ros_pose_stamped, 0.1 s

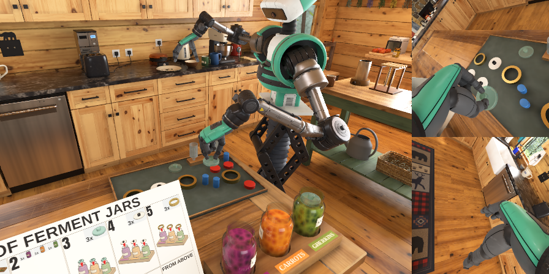R 433 -215 1273, -1 0 -100, 100 -7 0, 96, tips 15 -12 123, 21 106 124, 4 106 125, -13 107 122, -28 104 102. L 331 467 1095, 0 -1 -100, -100 1 0, 5, tips 15 -32 124, 16 -59 125, 7 -45 63, -10 -43 56, -22 -42 51. Base. Camera 371 1212 1547, -3 -89 -46, -100 3 1
right_pose: {position: {x: 0.4327, y: -0.2148, z: 1.2726}, orientation: {x: -0.733, y: -0.681, z: 0.003, w: 0.000}}
right_gripper: {position: 0.0960}
right_thumb: {thumb_x: 0.0150, thumb_y: -0.0121, thumb_z: 0.1231}
right_index: {index_x: 0.0211, index_y: 0.1057, index_z: 0.1242}
right_middle: {middle_x: 0.0040, middle_y: 0.1063, middle_z: 0.1253}
right_ring: {ring_x: -0.0125, ring_y: 0.1067, ring_z: 0.1216}
right_little: {little_x: -0.0281, little_y: 0.1044, little_z: 0.1022}
left_pose: {position: {x: 0.3310, y: 0.4675, z: 1.0954}, orientation: {x: 0.703, y: -0.711, z: 0.004, w: 0.004}}
left_gripper: {position: 0.0051}
left_thumb: {thumb_x: 0.0152, thumb_y: -0.0317, thumb_z: 0.1239}
left_index: {index_x: 0.0157, index_y: -0.0586, index_z: 0.1253}
left_middle: {middle_x: 0.0067, middle_y: -0.0449, middle_z: 0.0627}
left_ring: {ring_x: -0.0101, ring_y: -0.0425, ring_z: 0.0561}
left_little: {little_x: -0.0218, little_y: -0.0416, little_z: 0.0511}
base: {forward: 0.0000, left: 0.0000, turn_left: 0.000}

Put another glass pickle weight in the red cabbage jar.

right_pose: {position: {x: 0.4327, y: -0.2149, z: 1.2726}, orientation: {x: -0.733, y: -0.681, z: 0.003, w: 0.000}}
right_thumb: {thumb_x: 0.0149, thumb_y: -0.0120, thumb_z: 0.1231}
left_pose: {position: {x: 0.3212, y: 0.5227, z: 1.1114}, orientation: {x: 0.757, y: -0.653, z: -0.001, w: 0.003}}
left_gripper: {position: 0.0000}
left_thumb: {thumb_x: 0.0169, thumb_y: -0.0454, thumb_z: 0.1193}
left_index: {index_x: 0.0175, index_y: -0.0455, index_z: 0.1205}
left_middle: {middle_x: 0.0066, middle_y: -0.0450, middle_z: 0.0633}
left_ring: {ring_x: -0.0105, ring_y: -0.0421, ring_z: 0.0565}
left_little: {little_x: -0.0215, little_y: -0.0418, little_z: 0.0513}
base: {forward: -0.0002, left: -0.0001, turn_left: 0.000}
